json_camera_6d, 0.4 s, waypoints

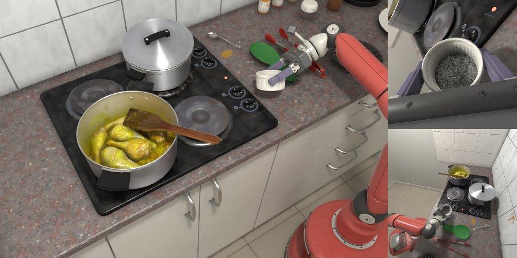R 231 -159 1158, -83 54 15, -5 -34 94, 89. Camera 1785, 0 -63 -78
{"arm": {"position": [0.231, -0.159, 1.158], "rotation": [-0.561, -0.769, -0.308, -0.053, -0.338, 0.940], "gripper": 0.089}}

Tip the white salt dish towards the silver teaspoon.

{"arm": {"position": [0.231, -0.170, 1.143], "rotation": [-0.569, -0.819, -0.079, -0.046, -0.065, 0.997], "gripper": 0.079}}
